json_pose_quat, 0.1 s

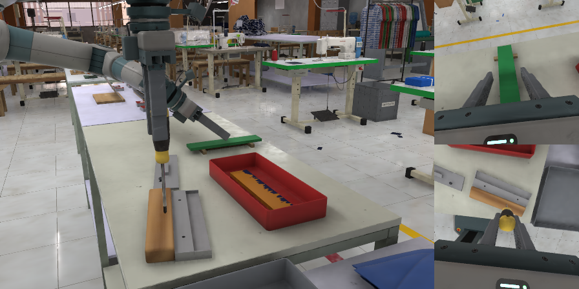R 493 -334 209, 0 0 -100, 3 -100 0, 31. L 768 114 52, 76 2 -64, 2 -100 0, 68. Base. Camera 384 -969 389, 31 90 -31, 94 -33 -2
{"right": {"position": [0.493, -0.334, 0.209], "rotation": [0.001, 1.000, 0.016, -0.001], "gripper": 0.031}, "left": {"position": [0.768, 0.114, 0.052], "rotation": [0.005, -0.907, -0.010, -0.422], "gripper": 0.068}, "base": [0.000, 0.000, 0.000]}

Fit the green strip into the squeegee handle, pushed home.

{"right": {"gripper": 0.000}, "left": {"position": [0.778, 0.114, 0.035], "rotation": [0.005, -0.906, -0.010, -0.424]}}
